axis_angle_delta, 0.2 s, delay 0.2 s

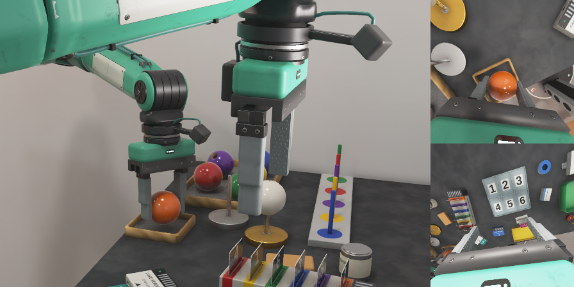R 662 7 269, 0 0 -100, 0 -100 0, 110. L 391 421 44, 7 -9 -99, -56 -83 4, 59. Camera 794 -594 480, -28 92 -28, 95 30 4

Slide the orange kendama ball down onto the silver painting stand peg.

right position: 0.0 0.0 0.0; rotation: 0.56 -0.83 -0.05 0.1
left position: 0.7 -0.6 -0.1; rotation: -0.56 -0.82 -0.12 17.9; gripper: 4.9
